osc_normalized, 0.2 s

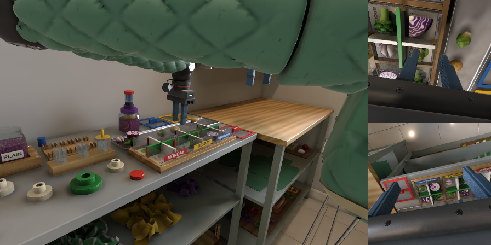R 410 -62 1109, 0 0 -100, 0 100 0, 110. L 667 24 932, 0 1 -100, 99 -11 0, 36. Base. Camera 112 603 1164, 65 -71 -29, -72 -69 6

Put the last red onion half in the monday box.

[0.004, 0.006, -0.001, 0.000, 0.000, 0.000, -1.00, 0.206, 0.223, 0.008, -0.001, 0.001, -0.217, 0.35, 0.000, 0.000, 0.000]
